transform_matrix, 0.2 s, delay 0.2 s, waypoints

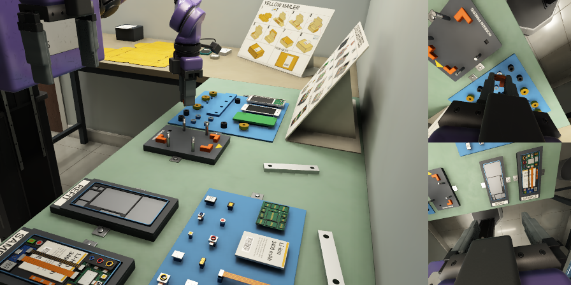R 380 -272 260, 0 0 -100, 0 -100 0, 94. L 408 128 76, 0 0 -100, -69 72 1, 24. Base. Camera 767 -700 411, -28 84 -46, 94 34 4
right matrix: 1.000 -0.001 0.000 0.380 -0.001 -1.000 -0.001 -0.272 0.000 0.001 -1.000 0.260; gripper: 0.094
left matrix: -0.723 -0.691 -0.002 0.408 -0.691 0.723 0.005 0.128 -0.002 0.005 -1.000 0.076; gripper: 0.024
base: 0.000 0.000 0.000

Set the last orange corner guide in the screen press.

right matrix: 1.000 -0.001 0.000 0.381 -0.001 -1.000 0.000 -0.272 0.000 0.000 -1.000 0.259
left matrix: -0.974 -0.228 -0.002 0.398 -0.228 0.974 -0.003 0.069 0.003 -0.002 -1.000 0.074; gripper: 0.000
